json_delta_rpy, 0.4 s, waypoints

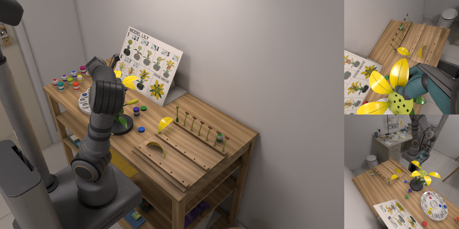R 388 273 261, 55 67 -49, 15 -66 -74, 0, tips 14 35 102, 18 48 104, 4 46 102. Base. Camera -238 -669 1022, 54 55 -64, 71 -70 0

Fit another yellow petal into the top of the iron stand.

{"arm": {"position": {"x": -0.2, "y": -0.6, "z": -6.2}, "rotation": {"roll": -2.8, "pitch": -3.6, "yaw": 1.3}, "thumb": {"thumb_x": 0.7, "thumb_y": 11.0, "thumb_z": -4.7}, "index": {"index_x": -0.7, "index_y": -6.0, "index_z": -2.6}, "middle": {"middle_x": -0.4, "middle_y": -4.6, "middle_z": -3.2}}, "base": {"forward": 0.0, "left": -0.2, "turn_left": 0.0}}
